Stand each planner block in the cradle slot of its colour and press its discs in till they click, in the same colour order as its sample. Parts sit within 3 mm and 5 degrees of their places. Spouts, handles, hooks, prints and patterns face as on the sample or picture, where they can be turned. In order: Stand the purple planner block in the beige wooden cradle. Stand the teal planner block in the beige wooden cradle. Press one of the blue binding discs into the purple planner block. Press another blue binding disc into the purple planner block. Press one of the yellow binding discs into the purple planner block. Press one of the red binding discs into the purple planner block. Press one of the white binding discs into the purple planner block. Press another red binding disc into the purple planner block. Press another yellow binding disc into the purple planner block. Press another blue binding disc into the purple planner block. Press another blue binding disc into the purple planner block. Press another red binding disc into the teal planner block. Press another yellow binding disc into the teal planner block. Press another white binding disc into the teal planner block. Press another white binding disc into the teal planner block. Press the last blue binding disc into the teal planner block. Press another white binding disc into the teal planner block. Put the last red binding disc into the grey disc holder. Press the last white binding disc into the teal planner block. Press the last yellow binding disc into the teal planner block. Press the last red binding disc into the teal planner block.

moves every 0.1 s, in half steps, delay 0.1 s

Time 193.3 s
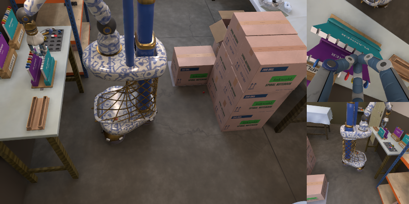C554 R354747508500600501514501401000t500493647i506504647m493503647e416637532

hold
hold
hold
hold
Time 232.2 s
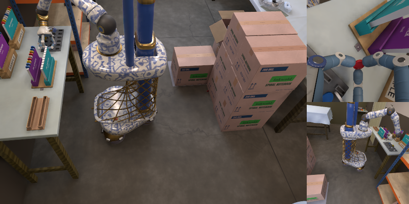C554 R338780554510567427418463455017t500487633i515509632m483510632e382677578

R512476500479500497500
R510476499479500497500
R510478499479500497500
R511478497477500496500
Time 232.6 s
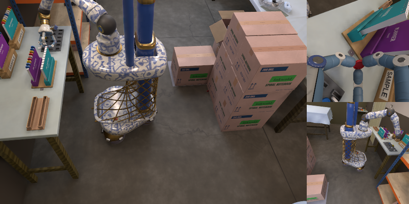C554 R340775553511555418418459461017t500487633i515509632m483510632e383679582

R512478500476500498500
R512478500478500499500
R510478499480500498500
R508482498483500497500
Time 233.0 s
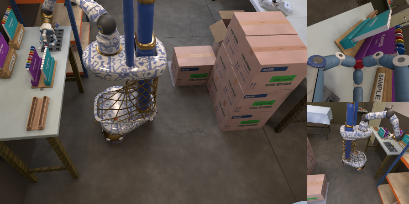C554 R343770553512541410417454468017t500487633i515509632m483510632e384683587

R505490499
R503496499496500500500
hold
hold
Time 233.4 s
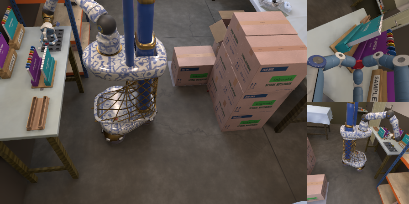C554 R344767553512534407416453472017t500487633i515509632m483510632e385684588

R501496498495502501500
R503490495491504504500
R507484492484506507500
R509480492481506510500
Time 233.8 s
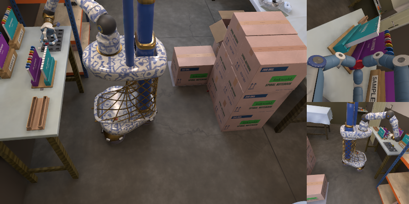C554 R344766552510531406417451475017t500487633i515509632m483510632e386684590

R509480492478508510500
R508478491476508509500e512508516
R508478491475508511500
R509478489475508511500
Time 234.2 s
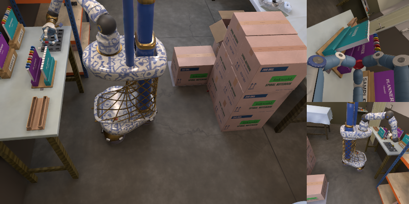C554 R346762550504517402419442487017t500487633i515509632m483510632e388685593

R509478489477508512500
R510478490478508510500
R509480489476508509500
R509482489476508509500
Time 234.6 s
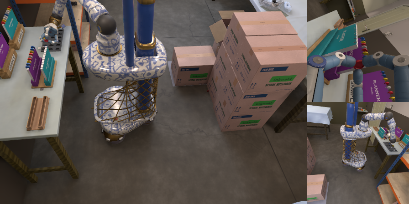C554 R347757548497501400424435502017t500487633i515509632m483510632e391688597

R505486487476508509500
R506488485478508510500
R509486473484506507500
R511484460493502505500
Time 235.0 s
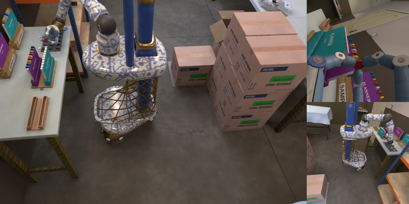C554 R348753545492484402430431517017t500487633i514509632m483510632e393692601

R509486452
R506494453
R507502460
R505506471
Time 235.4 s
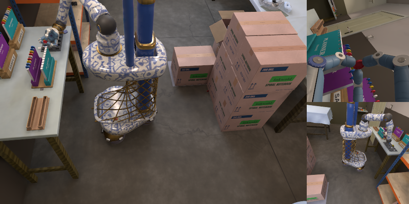C554 R350750536491480402431430520017t500487633i514509632m483510632e393690600

R503512483
R501516491
hold
hold
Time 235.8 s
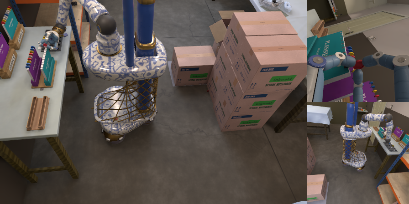C554 R351753531492480402431430520017t500487633i514509632m483510632e391692599

R500500500
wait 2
R499502502
R499506502
R500510500
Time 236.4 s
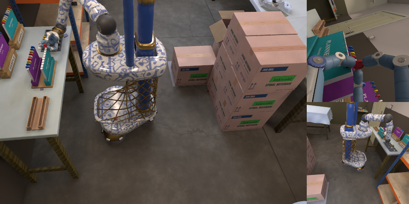C554 R351753531492480402431430520017t500487633i514509632m483510632e391692599

R500510500
R500508500
R500508500
hold
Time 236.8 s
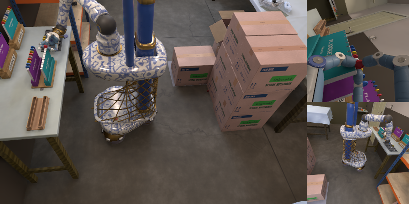C554 R351755531492480402431430520017t500487633i514509632m483510632e391694599

hold
hold
R500504500
R500506500
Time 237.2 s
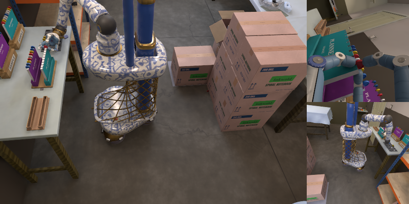C554 R351756531492480402431430520017t500487633i514509632m483510632e390695599

hold
Ri495497497m505496496
hold
Ri494497497
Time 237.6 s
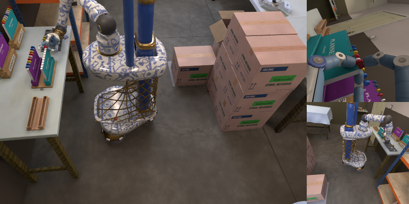C554 R351757531492480402431430520018t500487633i515510632m484511632e390695599

Ri495498498m504497497
Rt500501500i498499499m501499499
Rt500499500i501500500m499500500
Rt500498500i501501500m499501500
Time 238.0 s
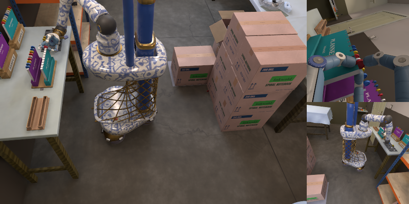C554 R351757531492480402431430520018t500487633i515510633m484511632e390695599

R500500500t500497500i502501500m498501500
Rt500497500i502501499m498501500
Rt500496500m499500500
Rt500496500i500499500m500498500
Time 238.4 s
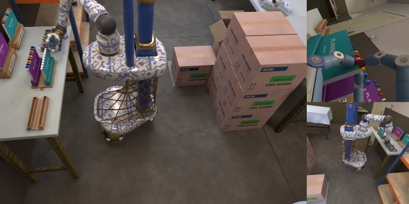C554 R351757531491481402431430520023t500484633i517511632m482512632e390695599

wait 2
Rt500497499i502501500m498501500
Rt500494499i505502500m495502500
Rt500495500
hold
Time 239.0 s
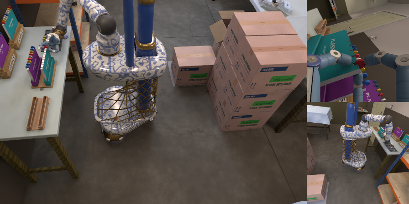C554 R351757531492481402431430520028t500478632i519511632m481511632e390695599

hold
Rt500499500
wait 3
R498500511
R498500524
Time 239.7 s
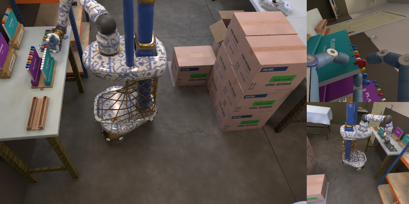C554 R351757531492480402431430520035t500474632i522513633m478512632e390695599

R497500533
R496498535
R494496535
R494494534
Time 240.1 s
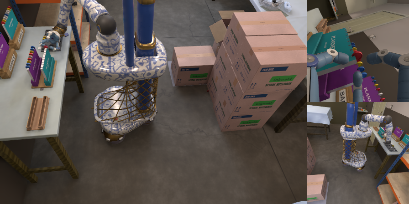C554 R350757538491481402431430520035t500474632i522513633m478512632e392696601

R496492523503498502500e499492497
R498492512510496503500
R497492505517494507500
R498492503522490510500
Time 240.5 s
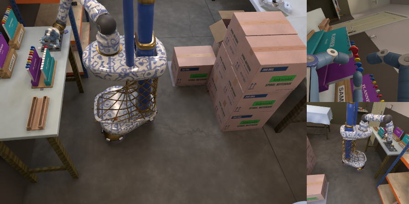C554 R349755543494485401432428515035t500474632i522513633m478512632e392694601

R499490502525488512500
R499490502530488512500
R500488500531486513500
R498488499533486514500
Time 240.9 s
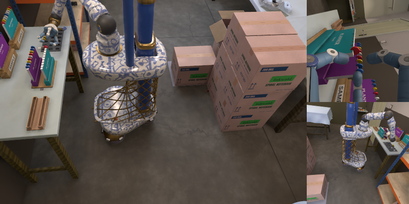C554 R349754543502504400438422495035t500474632i522513633m478512632e392685597

R498486499533486514500
R498486499533486514500
R499486497533486514500
R498486496531486513500
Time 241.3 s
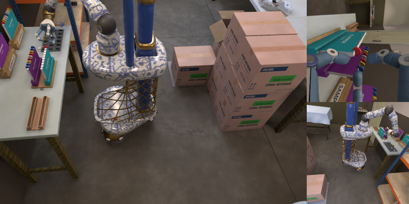C554 R349752543511528405448420470035t500474632i522513633m478512632e393673589

R498484496531486513500
R499484497533486514500
R500486496533486514500
R500486496533486514500
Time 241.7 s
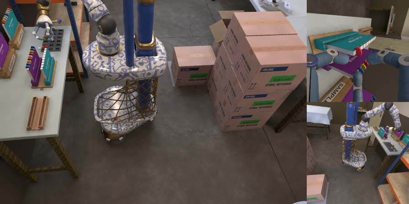C554 R349750543515551415460425447035t500474632i522513633m478512632e395662581

R498486496533486514500
R499484497533486514500
R500486496531486513500
R501486494531486513500
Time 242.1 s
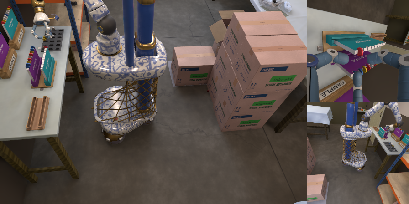C554 R349747542517571432474436427035t500474632i522513633m478512632e399653571

R500488493533486514500
R500488493533486514500
R501490494533486514500
R501490494534486513500
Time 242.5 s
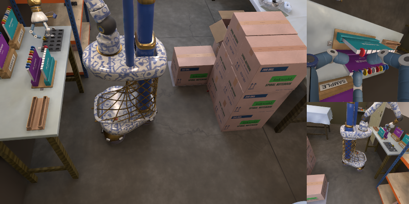C554 R349745542515586452488453412035t500474632i522513633m478512632e405645561

R501492494534486513500
R501492494531486513500
R501494494531486513500
R500492496533486514500
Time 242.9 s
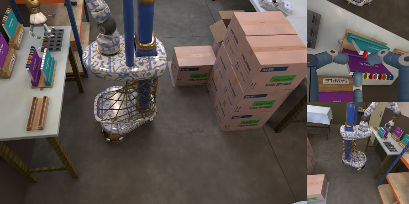C554 R349744541509596475500474403035t500474632i522513633m478512632e411640553

R500494493531486513500
R500494493525488512500
R502494489520492509500
R502494485515494506500
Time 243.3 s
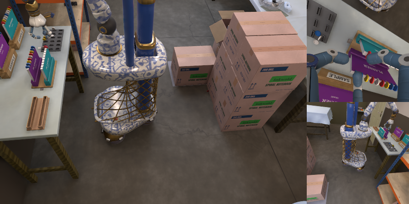C554 R349743540502600495511495401035t500474632i522513633m478512632e416637546

R504498472
R505502464
R505506464
R504508472
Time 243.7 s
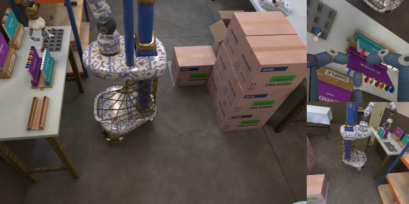C554 R350743534500600500513500401035t500474632i522513633m478512632e418636543

R503506483
hold
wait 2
Rt500498502i502501502m498502502
Rt500487510i512507510m488507511
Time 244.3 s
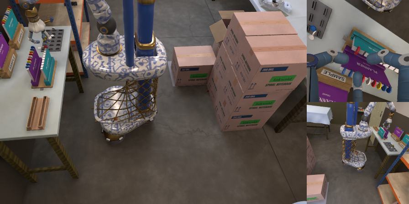C554 R350744531500600500513500401035t500474632i522513633m478512632e417636542

Rt500470515i530517516m470518516
Rt500452512i540523512m460523512
Rt500462505i536521504m465521504
Rt500474498i522513498m478513498
